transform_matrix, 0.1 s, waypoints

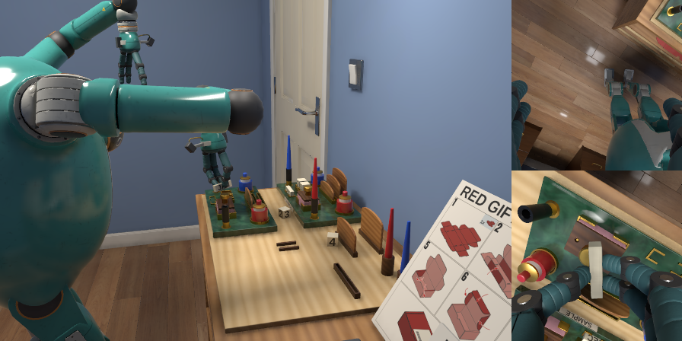R 422 -125 123, 6 -20 -98, -4 98 -20, 7, tips 0 -13 145, 12 12 146, -12 11 147. L 358 253 383, 0 -1 -100, 0 -100 1, 126, tips 0 75 145, 12 -74 147, -12 -74 147. Base. Camera -181 -1047 507, 59 75 -31, 78 -62 -3
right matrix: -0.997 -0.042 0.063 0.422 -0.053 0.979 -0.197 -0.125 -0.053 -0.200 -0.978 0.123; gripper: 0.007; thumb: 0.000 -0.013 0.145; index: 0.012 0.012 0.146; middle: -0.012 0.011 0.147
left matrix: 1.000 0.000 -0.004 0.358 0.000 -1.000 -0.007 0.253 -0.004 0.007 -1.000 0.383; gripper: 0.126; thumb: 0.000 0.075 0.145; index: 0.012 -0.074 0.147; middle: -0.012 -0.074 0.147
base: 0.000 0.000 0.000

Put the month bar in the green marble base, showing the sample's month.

right matrix: -0.722 -0.660 0.207 0.437 -0.688 0.716 -0.119 -0.060 -0.070 -0.229 -0.971 0.093; gripper: 0.000; thumb: 0.000 -0.003 0.141; index: 0.012 0.004 0.144; middle: -0.012 0.002 0.144
left matrix: 1.000 0.001 0.000 0.358 0.001 -1.000 0.000 0.253 0.000 0.000 -1.000 0.382
base: 0.000 0.001 0.000
